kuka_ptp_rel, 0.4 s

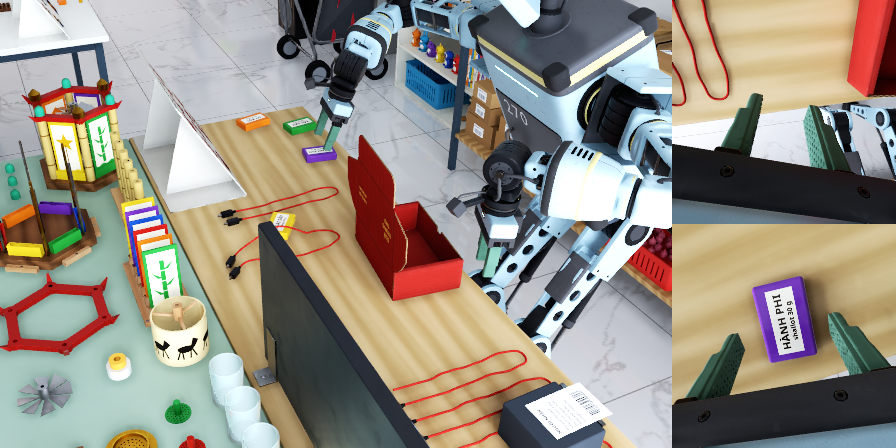R joints 110 78 -100 121 64 -65 55, 466 -390 56, 34 -3 -94, -8 -100 0, 80. L joints 125 74 -97 125 91 -87 33, 411 343 150, 5 -2 -100, -29 -96 1, 40. Torso joints 409. Base. Camera 1075 1281 987, -30 -77 -56, -94 35 1

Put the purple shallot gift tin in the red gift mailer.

R: PTP_REL {A1 -3.79, A2 -2.95, A3 -1.04, A4 -4.35, A5 -2.91, A6 4.04, A7 0.81}
R: GRIP(73.9)
L: PTP_REL {A1 -0.02, A2 -0.05, A3 -0.01, A4 -0.07, A5 0.00, A6 0.01, A7 -0.02}
